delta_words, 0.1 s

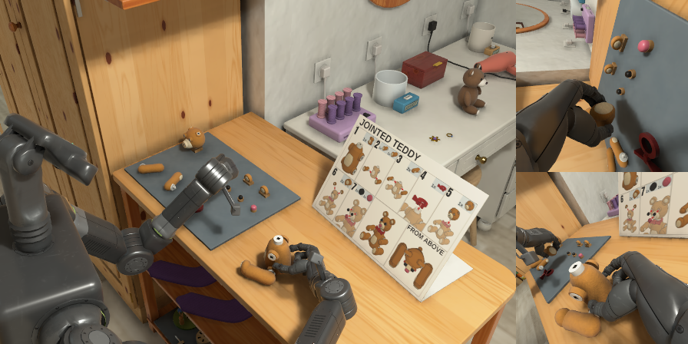R 57 984 935, -79 41 44, 47 -4 88, 28, tips 18 19 124, 15 79 126, 6 45 62, -10 43 56, -22 42 51. L -132 948 1203, -51 70 50, -69 1 -72, 28, tips 16 -26 124, 23 -69 125, 6 -69 125, -10 -40 59, -21 -39 54. Base. Camera 1028, 0 61 80, 100 1 0

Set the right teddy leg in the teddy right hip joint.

R down 1 tipaway 0 close 15t500529492i503471493m500500500r500500500l501499500 L right 22 up 2 near 16 cw 10 close 15t501479494i498512497m500512496r500499498l500499498 B500500500
